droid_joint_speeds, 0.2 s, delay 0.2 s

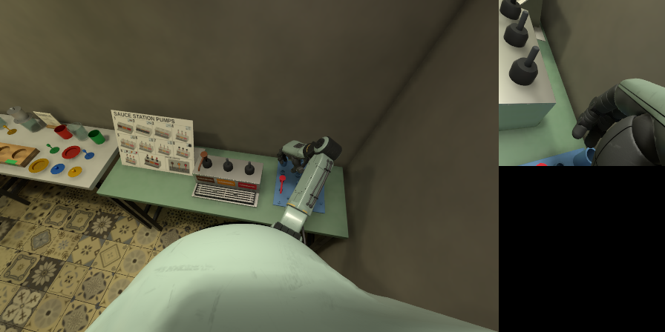R joints 39 23 86 34 -90 -60, 596 -259 176, 2 0 -100, 89 45 1, 45, tips 20 24 149, 31 88 150, 8 89 150, -13 48 80. Torso joints 737. Base. Head -8 56. Camera 101 -10 945, 55 -8 -83, -14 -99 0

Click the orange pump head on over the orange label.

[0.32, 0.27, -0.78, 0.08, 0.23, -0.55, 0.61, 0.000, 0.000, 0.000, 0.000, 0.000, 0.000, 0.000, 0.000, 0.000, 0.000, 0.000, 0.000, 0.000, 0.000, 0.000, 0.00, 0.00, 0.00]
